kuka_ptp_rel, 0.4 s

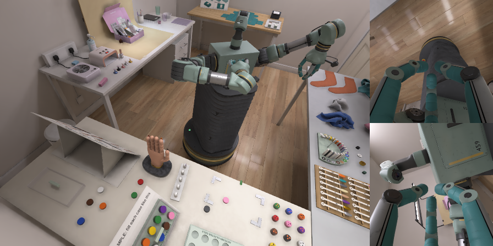R joints 119 40 -104 102 -29 122 -86, 261 -118 372, -91 38 -16, -18 -72 -68, 14, tips 0 -15 147, 13 7 147, -13 8 146. L joints 144 46 -108 104 -96 130 -31, 374 252 322, -1 0 -100, 76 -65 0, 13, tips 0 15 147, 12 -7 147, -13 -7 147. Torso joints 213. Base. Camera 1017 -647 844, -64 23 -73, 28 96 6

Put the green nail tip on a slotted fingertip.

R: PTP_REL {A1 -11.66, A2 -1.87, A3 3.55, A4 -1.07, A5 24.08, A6 0.63, A7 13.55}
R: GRIP(14.0)
L: PTP_REL {A1 0.08, A2 -0.03, A3 -0.03, A4 -0.07, A5 0.00, A6 0.09, A7 -0.09}
L: GRIP(13.8)
